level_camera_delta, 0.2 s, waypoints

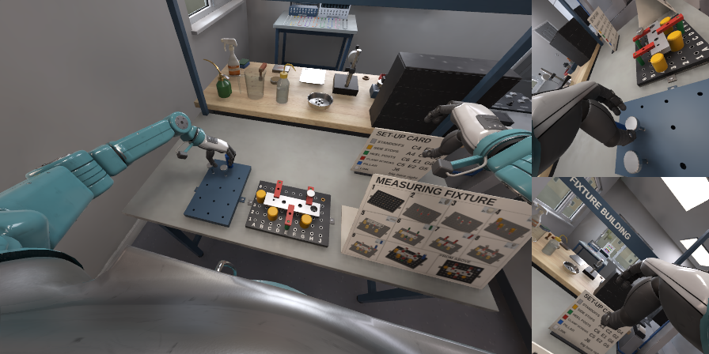R 378 275 322, 14 83 54, 20 -56 80, 65, tips 15 6 125, 24 87 125, 7 87 126. L -174 550 478, 0 100 0, -96 0 -27, 42, tips 16 -19 124, 24 -75 126, 7 -75 125. Base. Head 14 53. Camera 660, 0 80 60, 100 0 0

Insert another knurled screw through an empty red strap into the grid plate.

R500500500500500500501t500500500i500500500m500500500 L500515499500500500499t500500500i500500500m500500500 B500500500
